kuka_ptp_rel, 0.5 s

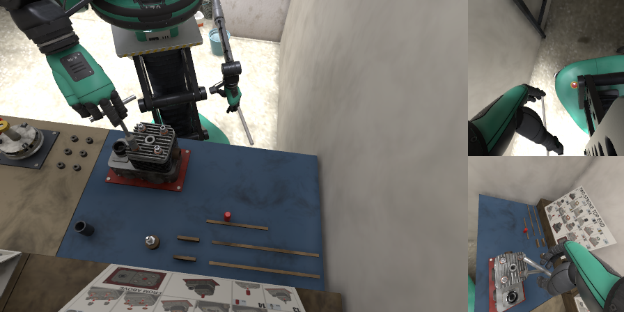R joints 126 60 -101 123 92 -73 43, 429 -138 1104, -12 -5 -99, 92 37 -13, 22, tips 16 28 125, 24 65 126, 7 65 125, -10 40 61, -22 39 55. L joints -49 5 0 124 1 -75 34, 73 212 636, -60 -27 -76, -63 -43 65, 96, tips 15 12 123, 21 -106 124, 4 -106 125, -13 -107 122, -28 -104 102. Torso joints 270. Base. Camera 811 -29 1522, -44 20 -87, 31 95 6

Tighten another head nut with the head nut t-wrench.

R: PTP_REL {A1 0.72, A2 -0.32, A3 0.98, A4 -0.76, A5 1.36, A6 -1.14, A7 -0.48}
R: GRIP(21.1)
R: SET_thumb({thumb_x 0.0, thumb_y 1.9, thumb_z 0.0})
R: SET_index({index_x -0.5, index_y -2.6, index_z 0.1})
R: SET_middle({middle_x 0.0, middle_y -1.5, middle_z 0.0})
R: SET_ring({ring_x 0.1, ring_y 0.6, ring_z 3.0})
R: SET_little({little_x 0.3, little_y 0.3, little_z 2.6})
